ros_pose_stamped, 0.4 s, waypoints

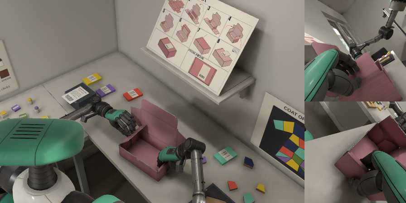R 512 -113 821, 1 0 -100, -16 99 -1, 2, tips 17 41 122, 20 59 126, 3 56 124, -12 53 121, -27 54 108. L 530 105 892, -10 -82 -56, 8 56 -83, 14, tips 16 -39 121, 21 -68 125, 4 -68 125, -12 -69 122, -28 -71 109. Base. Camera -201 -534 1972, 60 42 -68, 57 -82 0
right_pose: {position: {x: 0.5120, y: -0.1128, z: 0.8206}, orientation: {x: -0.080, y: 0.997, z: -0.003, w: 0.006}}
right_gripper: {position: 0.0021}
right_thumb: {thumb_x: 0.0174, thumb_y: 0.0405, thumb_z: 0.1221}
right_index: {index_x: 0.0200, index_y: 0.0591, index_z: 0.1256}
right_middle: {middle_x: 0.0034, middle_y: 0.0560, middle_z: 0.1244}
right_ring: {ring_x: -0.0121, ring_y: 0.0528, ring_z: 0.1209}
right_little: {little_x: -0.0271, little_y: 0.0539, little_z: 0.1082}
left_pose: {position: {x: 0.5297, y: 0.1048, z: 0.8918}, orientation: {x: -0.060, y: -0.882, z: 0.467, w: 0.027}}
left_gripper: {position: 0.0140}
left_thumb: {thumb_x: 0.0158, thumb_y: -0.0392, thumb_z: 0.1212}
left_index: {index_x: 0.0211, index_y: -0.0679, index_z: 0.1251}
left_middle: {middle_x: 0.0040, middle_y: -0.0684, middle_z: 0.1252}
left_ring: {ring_x: -0.0122, ring_y: -0.0690, ring_z: 0.1215}
left_little: {little_x: -0.0281, little_y: -0.0708, little_z: 0.1093}
base: {forward: 0.0000, left: 0.0000, turn_left: 0.000}

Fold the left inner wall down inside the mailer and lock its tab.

right_pose: {position: {x: 0.5125, y: -0.1130, z: 0.8104}, orientation: {x: -0.079, y: 0.997, z: -0.007, w: 0.003}}
right_gripper: {position: 0.0000}
right_thumb: {thumb_x: 0.0213, thumb_y: 0.0754, thumb_z: 0.1017}
right_index: {index_x: 0.0197, index_y: 0.0339, index_z: 0.1139}
right_middle: {middle_x: 0.0050, middle_y: 0.0462, middle_z: 0.1197}
right_ring: {ring_x: -0.0116, ring_y: 0.0496, ring_z: 0.1195}
right_little: {little_x: -0.0272, little_y: 0.0539, little_z: 0.1082}
left_pose: {position: {x: 0.5306, y: 0.1043, z: 0.8817}, orientation: {x: -0.058, y: -0.889, z: 0.453, w: 0.031}}
left_gripper: {position: 0.0443}
left_thumb: {thumb_x: 0.0148, thumb_y: -0.0076, thumb_z: 0.1255}
left_index: {index_x: 0.0208, index_y: -0.0682, index_z: 0.1254}
left_middle: {middle_x: 0.0040, middle_y: -0.0679, middle_z: 0.1254}
left_ring: {ring_x: -0.0123, ring_y: -0.0691, ring_z: 0.1216}
left_little: {little_x: -0.0280, little_y: -0.0706, little_z: 0.1093}
